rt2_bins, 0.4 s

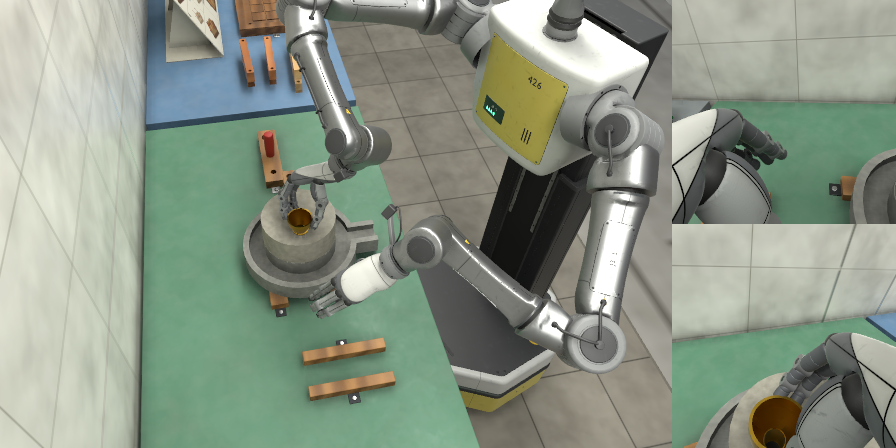R 615 -84 188, 35 21 -91, 48 -88 -2, 49, tips 13 16 134, 25 81 136, 6 81 135, -11 75 131. L 628 102 168, 5 -48 -88, -99 -11 1, 104, tips 9 10 133, 24 -108 136, 7 -113 136, -11 -113 131. Base. Camera 981 665 1143, -34 -55 -76, -86 51 1

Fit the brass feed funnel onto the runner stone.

0 128 128 127 128 128 128 115 128 114 129 129 138 129 128 135 129 128 132 128 128 128 128 128 128 128 0 128 128 128 128 128 128 128 128 128 128 128 128 128 128 128
